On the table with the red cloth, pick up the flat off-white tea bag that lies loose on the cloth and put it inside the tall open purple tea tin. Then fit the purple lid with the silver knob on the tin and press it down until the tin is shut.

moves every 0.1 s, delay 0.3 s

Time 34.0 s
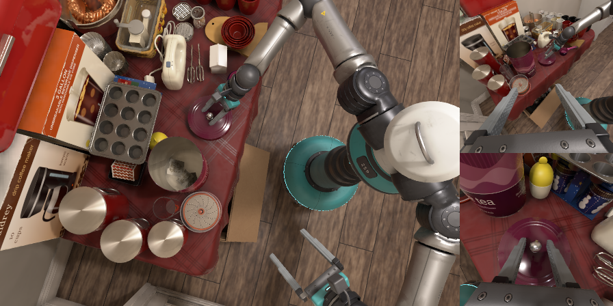C582 R479764323444577470452500588043e558696386 L531686225451566558580507560080e603696171

hold
hold
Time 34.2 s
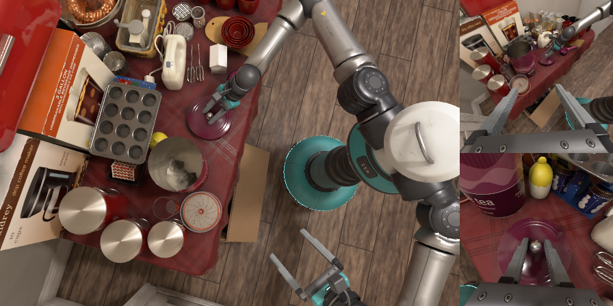C582 R479764323444577470453500588029e558696386 L531686225451566558580507560080e603696171

R500495500
R500485500
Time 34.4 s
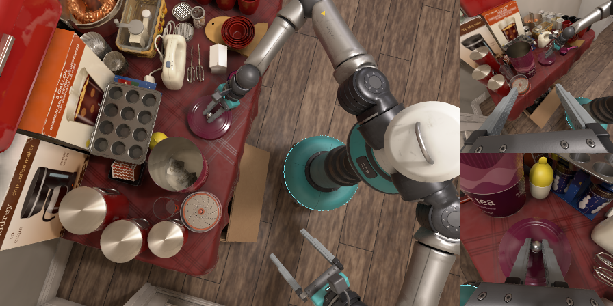C582 R479764323444577470452500588022e558696386 L531686225451566558580507560080e603696171

R500471500500501500500
R499459499
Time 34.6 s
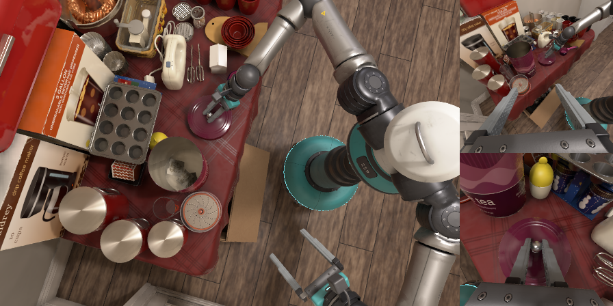C582 R479764323444577470452500588022e558696386 L531686225451566558580507560080e603696171

R498451498500502500500
R497450498500502500500
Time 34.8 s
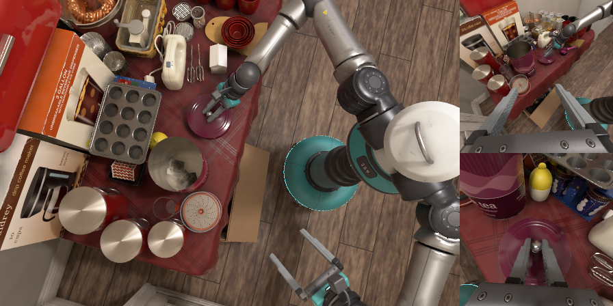C582 R479760323444577470453500588022e559696386 L531686225451566558580507560080e603696171

R497449498500503500500
R497449498500503500500
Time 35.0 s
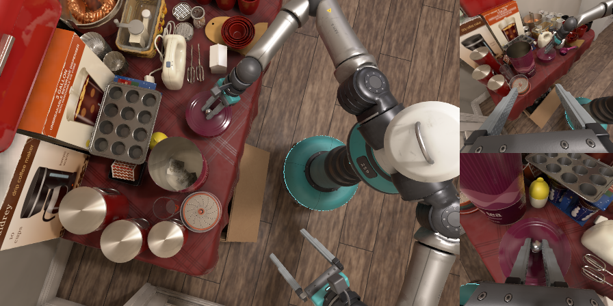C582 R479750322444577470454500589022e561696387 L531686225451566558580507560080e603696171

R496449498500503500500
R495449498500503500500
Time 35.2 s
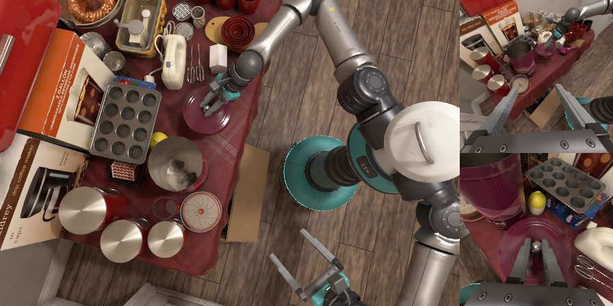C582 R479738322443577472455500589022e561695387 L531686225451566558580507560080e603696171

R492452494500503501500
R486454488500503501500
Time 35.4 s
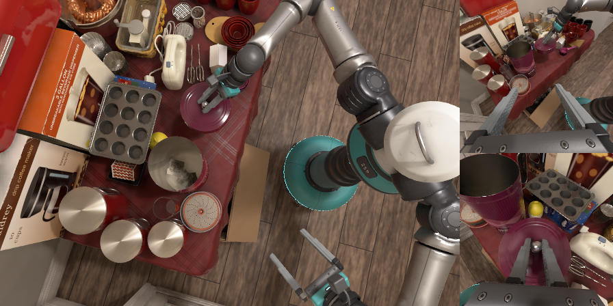C582 R478727322442577473457500590022e559694386 L531686225451566558580507560080e603696171

R478463481500504500500
R470474473500504500500
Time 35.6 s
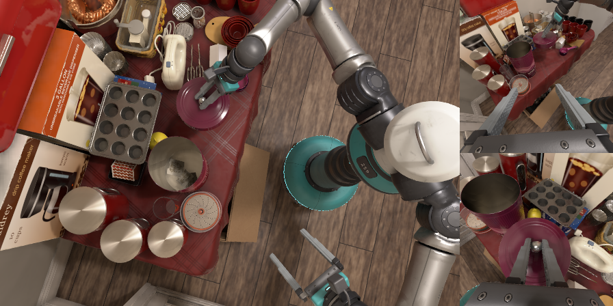C582 R477715321442577474459500591022e555692385 L531686225451566558580507560080e603696171

R465487469500503501500
R462497467500503501500e468484469
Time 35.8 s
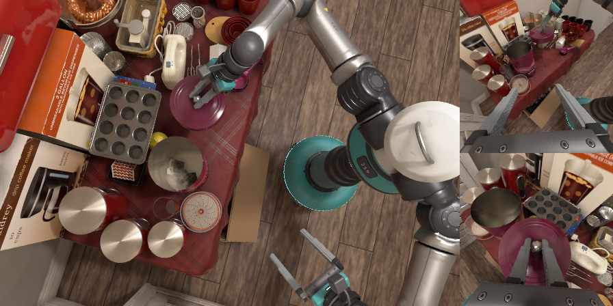C582 R473706318441577475462500592022e549689382 L531686225451566557580507560080e603696171

R466502470500503501500e474485471
R474502477500502501500
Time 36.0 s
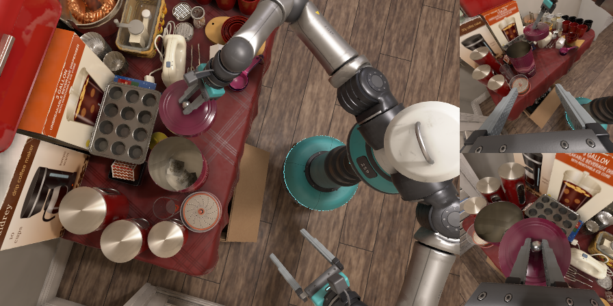C582 R466701311441577477464500593022e540685376 L531686225451566557580507560080e603696171

R483502485
R490502492
